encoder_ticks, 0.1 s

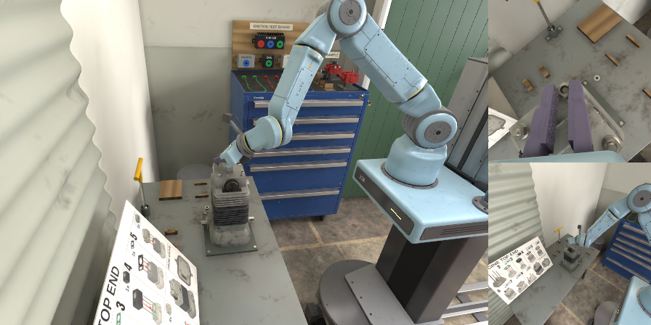R joints 18 45 24 114 66 -53 157, 658 -83 261, 68 -41 -61, -52 -85 0, 12. Torso joints 574. Camera 746 663 691, -18 -84 -51, -98 18 5
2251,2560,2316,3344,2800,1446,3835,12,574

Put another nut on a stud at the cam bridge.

2250,2566,2315,3343,2796,1442,3841,0,574
